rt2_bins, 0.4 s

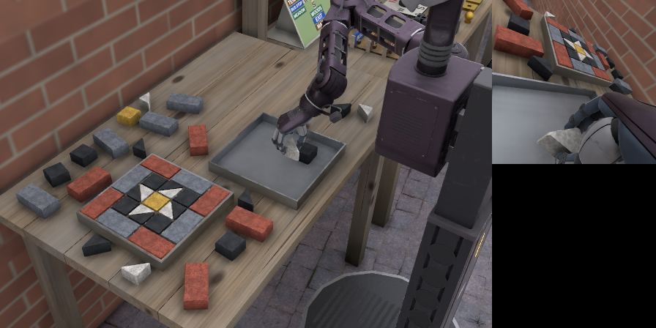R 335 77 75, 0 0 -100, 67 74 0, 24, tips 13 19 104, 20 56 105, 6 56 105, -8 35 47, -18 35 43. Base. Camera -251 1064 1002, 45 -61 -65, -80 -59 0

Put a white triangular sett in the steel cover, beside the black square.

0 128 128 125 129 129 125 225 128 128 128 128 128 128 128 128 128 128 128 128 128 128 128 128 128 128
